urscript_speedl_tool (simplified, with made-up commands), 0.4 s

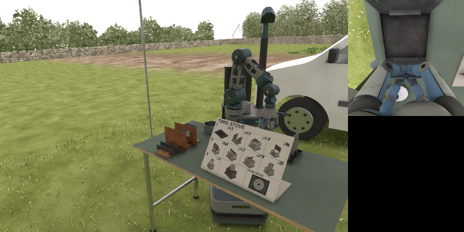R 560 573 1308, 0 100 -1, -100 0 1, 2, tips 0 -10 155, 10 0 155, 0 11 156, -11 0 156. Base. Camera 1479, -2 32 95, 100 5 0

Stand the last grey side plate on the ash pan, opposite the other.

speedl(in_tool([0.000, 0.000, 0.014, 0.00, 0.00, 0.00]), a=5)
rq_move(255)
set_thumb([0.000, 0.000, 0.000])
set_index([0.000, 0.000, 0.000])
set_middle([0.000, 0.000, 0.000])
set_ring([0.000, 0.000, 0.000])
set_base([0.000, 0.000, 0.000])
